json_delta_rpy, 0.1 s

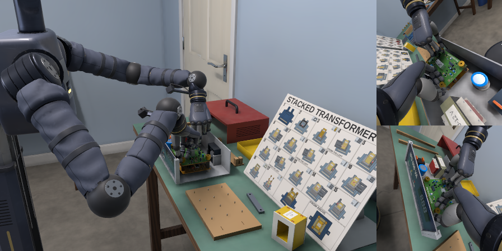R 457 -101 893, -1 -1 -100, 64 77 -1, 15, tips 14 31 124, 23 61 125, 5 61 124, -10 42 56, -22 40 51. L 534 14 894, 0 1 -100, 17 99 1, 16, tips 16 -30 124, 24 -62 125, 6 -61 125, -10 -41 57, -22 -41 51. Base. Camera 244 -1076 1397, 22 90 -37, 97 -24 -2

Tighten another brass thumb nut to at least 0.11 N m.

{"right": {"position": {"x": 0.3, "y": -0.2, "z": 0.4}, "rotation": {"roll": 0.1, "pitch": 0.0, "yaw": 10.4}}, "left": {"rotation": {"roll": -0.1, "pitch": 0.1, "yaw": 10.5}, "grip": 0.18, "thumb": {"thumb_x": -1.0, "thumb_y": 0.3, "thumb_z": 0.1}, "index": {"index_x": 0.1, "index_y": -1.2, "index_z": 0.0}, "middle": {"middle_x": 0.0, "middle_y": -0.9, "middle_z": 0.0}, "ring": {"ring_x": 0.0, "ring_y": 0.0, "ring_z": 2.1}, "little": {"little_x": 0.0, "little_y": 0.8, "little_z": 2.0}}}
